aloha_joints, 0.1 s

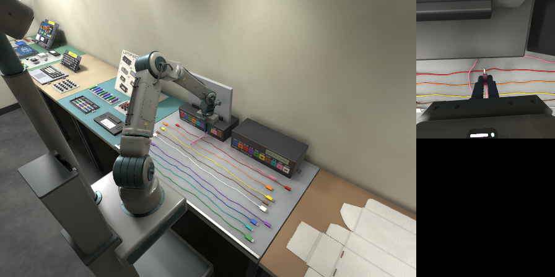R joints -35 46 -32 99 33 45 -15, 580 108 80, -1 0 -100, 4 -100 0, 9. Torso joints 542. Base. Camera -180 -532 890, 58 49 -66, 64 -77 -1
[-0.604, 0.810, -0.556, 1.728, 0.570, 0.777, -0.268, 0.08, 0.542, 0.000, 0.000, 0.000]

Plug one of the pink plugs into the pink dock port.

[-0.579, 0.848, -0.548, 1.709, 0.595, 0.763, -0.245, 0.00, 0.542, 0.000, 0.000, 0.000]
